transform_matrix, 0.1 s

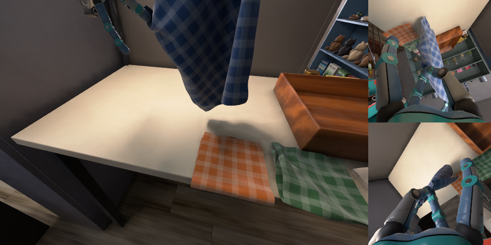R 475 7 402, 44 5 -90, -90 5 -44, 0, tips 0 -4 124, 76 0 122, 0 3 127, -76 0 122. L 474 181 259, 10 -79 -60, 92 31 -26, 0, tips 0 0 122, 75 0 122, 0 -8 126, -83 0 119. Base. Head 14 40. Camera 158 21 280, 74 19 -65, 25 -97 0
right matrix: -0.019 -0.898 0.440 0.475 -0.997 0.047 0.054 0.007 -0.069 -0.438 -0.896 0.402; gripper: 0.000; thumb: 0.000 -0.004 0.124; index: 0.076 0.000 0.122; middle: 0.000 0.003 0.127; ring: -0.076 0.000 0.122
left matrix: -0.390 0.916 0.097 0.474 0.528 0.309 -0.791 0.181 -0.755 -0.257 -0.604 0.259; gripper: 0.000; thumb: 0.000 0.000 0.122; index: 0.075 0.000 0.122; middle: 0.000 -0.008 0.126; ring: -0.083 0.000 0.119
base: 0.000 0.000 0.000
head: 0.248 0.701

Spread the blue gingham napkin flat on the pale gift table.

right matrix: -0.001 -0.892 0.451 0.474 -0.997 0.037 0.071 0.012 -0.080 -0.450 -0.890 0.410; thumb: 0.000 0.013 0.114; middle: 0.000 -0.025 0.109
left matrix: -0.326 0.943 0.062 0.473 0.489 0.225 -0.843 0.172 -0.809 -0.244 -0.535 0.252; thumb: 0.000 -0.014 0.114; index: 0.076 0.000 0.122; middle: 0.000 0.019 0.109; ring: -0.085 0.000 0.117
head: 0.248 0.699
